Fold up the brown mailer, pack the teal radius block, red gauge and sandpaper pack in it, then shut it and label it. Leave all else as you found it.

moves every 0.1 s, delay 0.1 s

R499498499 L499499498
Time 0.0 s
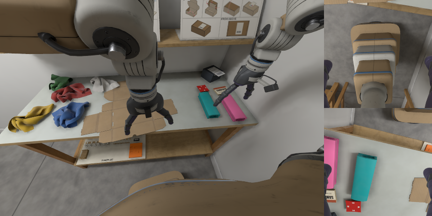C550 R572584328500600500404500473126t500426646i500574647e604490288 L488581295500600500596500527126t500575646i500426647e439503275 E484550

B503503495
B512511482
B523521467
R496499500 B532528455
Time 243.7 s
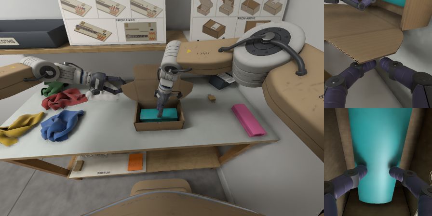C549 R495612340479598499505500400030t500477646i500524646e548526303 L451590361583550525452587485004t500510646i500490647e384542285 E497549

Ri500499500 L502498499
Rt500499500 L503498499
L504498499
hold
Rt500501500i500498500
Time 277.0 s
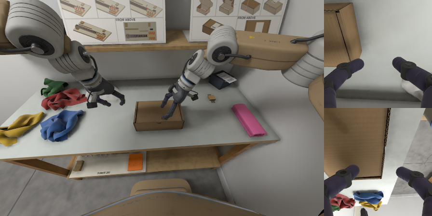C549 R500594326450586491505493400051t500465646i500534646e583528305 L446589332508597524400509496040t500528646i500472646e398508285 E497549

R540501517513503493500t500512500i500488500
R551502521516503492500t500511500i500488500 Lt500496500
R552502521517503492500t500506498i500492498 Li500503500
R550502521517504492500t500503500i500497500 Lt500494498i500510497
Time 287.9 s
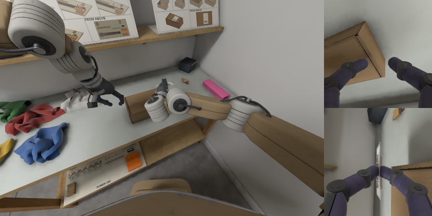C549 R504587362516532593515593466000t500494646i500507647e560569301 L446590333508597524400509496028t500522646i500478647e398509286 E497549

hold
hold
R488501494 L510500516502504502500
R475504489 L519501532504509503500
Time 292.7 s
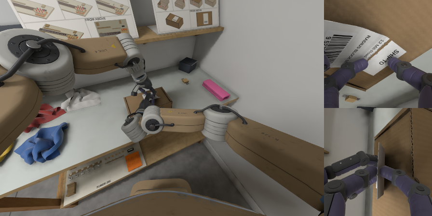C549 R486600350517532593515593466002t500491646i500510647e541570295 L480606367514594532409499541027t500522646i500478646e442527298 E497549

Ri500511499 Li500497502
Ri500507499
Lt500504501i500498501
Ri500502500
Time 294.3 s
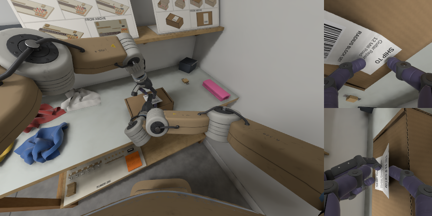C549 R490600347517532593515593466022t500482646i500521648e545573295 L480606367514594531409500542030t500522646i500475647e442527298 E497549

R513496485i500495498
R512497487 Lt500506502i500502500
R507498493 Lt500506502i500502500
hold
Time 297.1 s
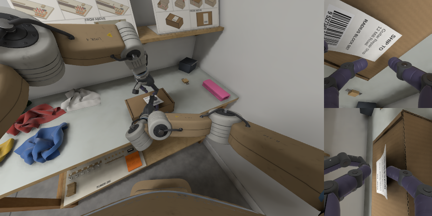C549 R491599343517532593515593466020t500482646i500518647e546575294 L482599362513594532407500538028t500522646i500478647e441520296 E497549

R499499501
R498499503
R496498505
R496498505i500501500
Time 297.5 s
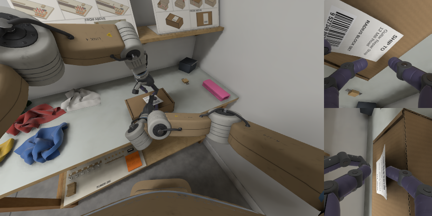C549 R491599344517532593515593466019t500482646i500517646e546574295 L482599362513594532407500538028t500522646i500478647e441520297 E497549

R496499505
R497499504
R498498502
Ri500501501
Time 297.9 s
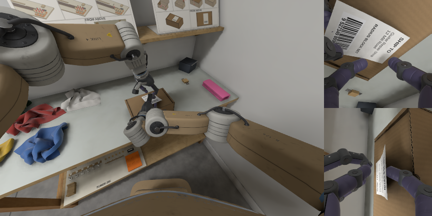C549 R489599347517532593515593466019t500482646i500518646e544573295 L482599362513594532407500538028t500522646i500478647e441520296 E497549

hold
hold
hold
Ri500499500
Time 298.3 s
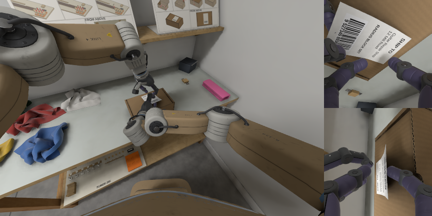C549 R489599347517532593515593466021t500482646i500519647e544572295 L482599362513594532407500538028t500522646i500478647e441520296 E497549

R501499499
hold
hold
L499508498
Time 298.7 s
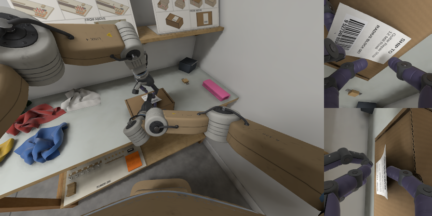C549 R489599347517532593515593466020t500482646i500519647e544572295 L482599362513594532407500538028t500522646i500478647e441520296 E497549

L498516497
Ri500499499 L498517497
L499512498
L499509498
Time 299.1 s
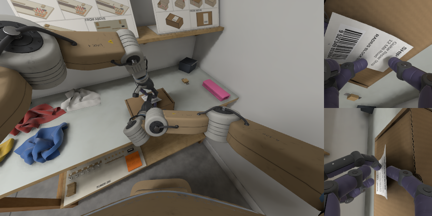C549 R489599347517532593515593466019t500482646i500518647e544572295 L482604362513594532407500538028t500522646i500478647e440523297 E497549

L499507498
L499505498
Rt500499500 Li500500501
R501498499 Lt500498500i500503500
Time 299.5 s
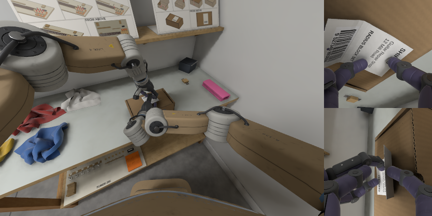C549 R489599347517532593515593466021t500483646i500520647e544572295 L482606362513594532407500538028t500522646i500478646e439525298 E497549

Ri500497499 Lt500495499i500507499
R502498497t500498500
R503498495i500496499 L500504497
R503498494 Lt500499500i500501500
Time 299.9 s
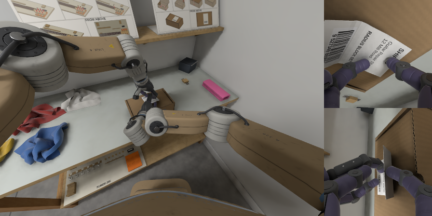C549 R489599347517532593515593466020t500482646i500519646e544573295 L481606362513594532407499537021t500520645i500482645e440525298 E497549

R503498494t500500501 Lt500501501i500499501
R503498493t500501500 Li500497501
R503498493 Lt500503501i500497501
Ri500498499 Li500496501
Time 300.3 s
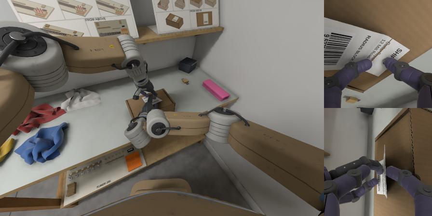C549 R490599345517532593515593466020t500481646i500518647e546574295 L481606362512594532407499538017t500517644i500484645e439525298 E497549

Lt500505502
hold
hold
L500504499
R501499498499500500500i500497499 L500505499i500496501
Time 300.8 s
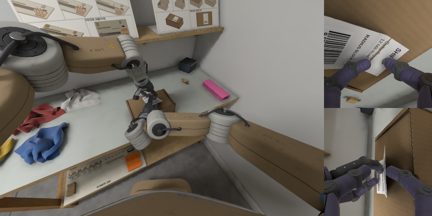C549 R491599344517532593515593466020t500482646i500518647e546574295 L482606362512594532407499538018t500517644i500483645e439525298 E497549

R501500498495497499500t500503499i500493498
R501501499490494499500t500507498i500488496
R502501499488492499500t500510497i500485494
R502501499488492499500t500506498i500492497
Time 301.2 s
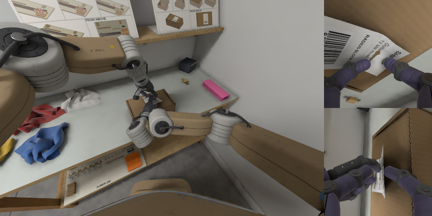C549 R491599344514538591517590460011t500485645i500513646e548576295 L482607362512594532407499538018t500517644i500482645e440525298 E497549

R502501499488492499500t500496502i500507503
R502501499487492499500t500494503i500510505
R502501500487493500500
R501500500488493500500i500503501
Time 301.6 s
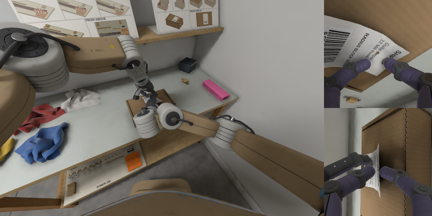C549 R491601344504554584524581446009t500486645i500512646e552583292 L481606362512594532407499538018t500517644i500482645e440525298 E497549

R502500498493496500500
R502499496
R502498495 L500505498
R502499495500500500500
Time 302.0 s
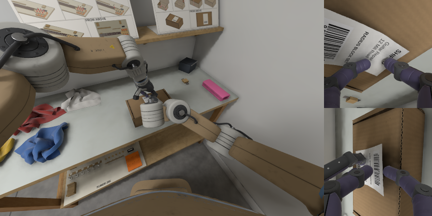C549 R491601343499564577528574439013t500485646i500515647e551587288 L481606362512594532407499538018t500517644i500482645e440525298 E497549

hold
R501499498
hold
hold
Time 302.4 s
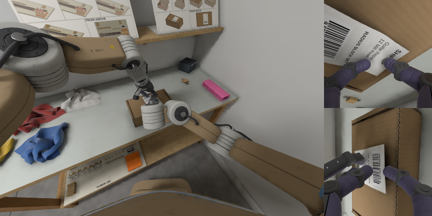C549 R492601342499564577528574439013t500485646i500515647e552588287 L481606362512594532407499538018t500517644i500482645e439525298 E497549

R515492496t500494500i500505500
R530484493t500482500i500517500 L500504498
R539481495i500517500 L500495498
R539481501e516513490 L501486496
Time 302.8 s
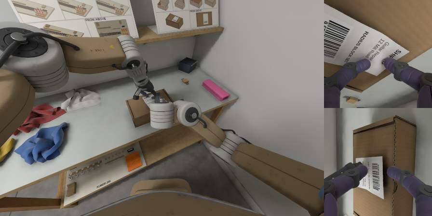C549 R500598340499564577528574439034t500473647i500524647e554592284 L481606362512594532407499538019t500517644i500482645e439525298 E497549

R539480503 L506481488t500503501
R537480503 L511482478t500502500
R524488501 L513491472
R509495500 L512501473
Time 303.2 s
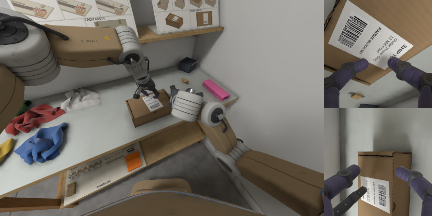C549 R515590342498564577527574439049t500467646i500532647e559597278 L485600356513594532407499538027t500522646i500479646e438520297 E497549

R501498499 L507510482
L502515492
L500514497
L500511498
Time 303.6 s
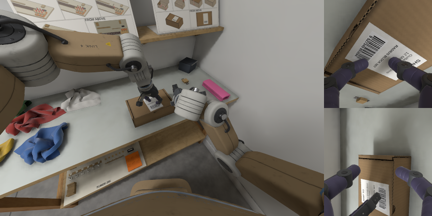C549 R516590342499564577528574439049t500467646i500533647e559598278 L487605350513594532407500538027t500523646i500479646e437521297 E497549

L500505499e502502500
R500499499
Lt500500501
hold
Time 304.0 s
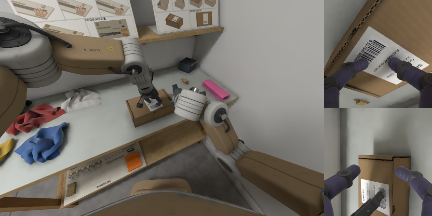C549 R516590342499564577528574439049t500467646i500533647e559598278 L487606351512594532407499538027t500522645i500479646e437522298 E497549

hold
Lt500501501
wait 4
R499498499
hold
Lt500502501
hold
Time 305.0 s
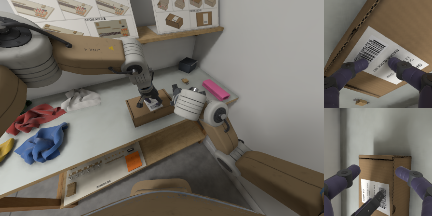C549 R516590342499564577528574439049t500467646i500533647e559598279 L487606351512594532407499538027t500522646i500479646e437522298 E497549

hold
L500495498t500502502
L499487498499499499500t500509502i500493501
R499498499 L495472495499493497500t500519500i500481501
L490462489499486496500t500524499i500475500
L484466484498482496500t500517499
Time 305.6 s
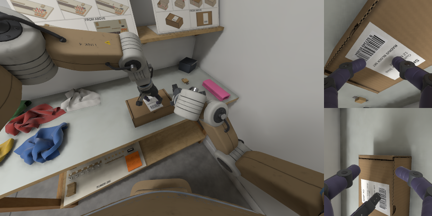C549 R516590342499564577528574439049t500467646i500533647e559598278 L486601350512594532406501534044t500532648i500472647e436519297 E497549

R500499499 L478478481498481496500t500508499i500489499
L471485477498480496500
L467487474497481496500e468488493
L466487472497481496500e469483489
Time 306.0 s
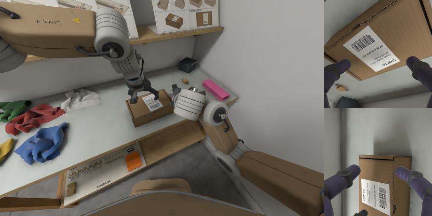C549 R516590342499564577528574439049t500467646i500533647e559598278 L478591343510594533401507508079t500549646i500453646e425512295 E497549

L465487471497480496500e468484487
L464487471497480496500e469483484
L465488472497481496500e471483482
L465488472497481496500e471486481
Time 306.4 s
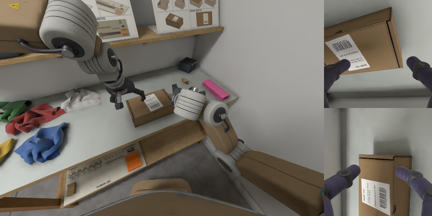C549 R516590342499564577528574439049t500467646i500533647e559598278 L464586332507594533403514480080t500549646i500453646e412505289 E497549

L468489474497482496500e475485479
L480492483498488498500e486488485
L493496492
hold
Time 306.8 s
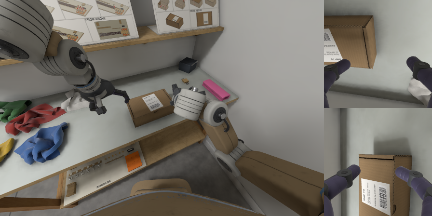C549 R516590342499564577528574439049t500467646i500533647e560598279 L451582322504595532411518458080t500549646i500453646e401499281 E497549

hold
L500499499
hold
R501499498
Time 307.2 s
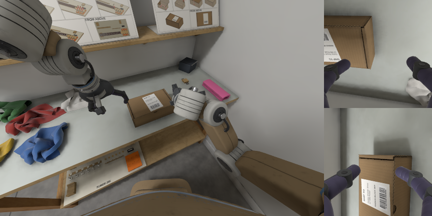C549 R516590342499564577528574439049t500467646i500533647e559597279 L451582322504595531411517457080t500549646i500453646e401499281 E497549

hold
hold
hold
hold
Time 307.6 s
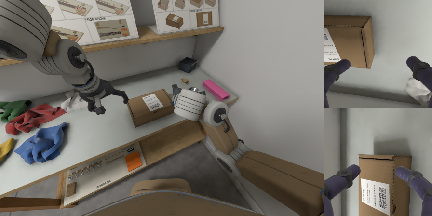C549 R516590342499564577528574439049t500467646i500533647e560598278 L451582322504595531411517457080t500549646i500453646e401499281 E497549

R501498499
hold
hold
hold
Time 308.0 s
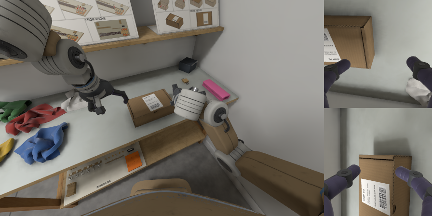C549 R516590342499564577528574439049t500467646i500533647e559598278 L451582322504595531411517457080t500549646i500453646e401499281 E497549

hold
hold
hold
hold
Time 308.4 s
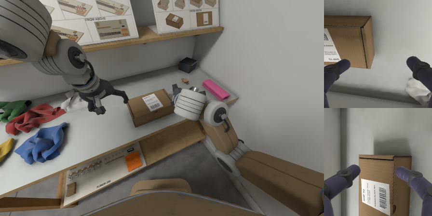C549 R516590342499564577528574439049t500467646i500533647e559598278 L451582322504595531411517457080t500549646i500453646e401499281 E497549

done
